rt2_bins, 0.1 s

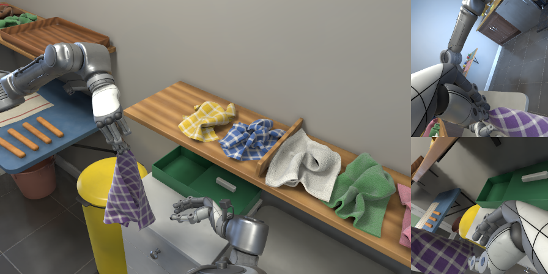R 624 -155 930, -58 75 -32, 81 51 -29, 26, tips 15 30 134, 26 71 135, 7 72 135, -11 43 71. L 552 -30 1131, 18 -40 -90, 57 78 -24, 0, tips 18 -45 135, 25 -56 136, 7 -52 136, -11 -46 60. Base. Camera 211 -571 1637, 62 51 -60, 67 -74 7

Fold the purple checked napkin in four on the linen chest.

0 128 128 128 128 128 128 192 128 128 128 128 128 128 128 128 128 128 128 128 128 128 128 128 128 128 255 128 128 128 128 128 128 128 128 128 128 128 128 128 128 128
